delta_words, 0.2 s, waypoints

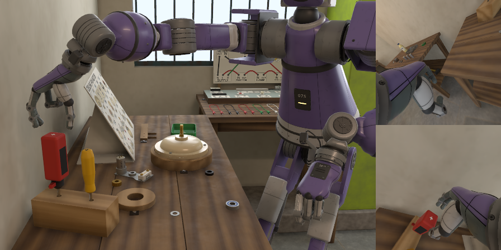R -304 254 851, 0 100 0, -98 0 21, 62, tips 15 8 125, 24 86 126, 6 85 125, -10 40 66. L 271 459 777, -2 100 -3, 62 3 78, 23, tips 17 -20 106, 16 -74 108, 6 -43 74, -10 -40 66. Base. Camera 509, 0 29 96, 100 -1 0

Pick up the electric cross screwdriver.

R up 2 tipaway 0 open 1t500500500i500500499m500500500r500500499 L down 14 tipaway 0 open 1t500500500i500499500m500500499r500500499 B500500500
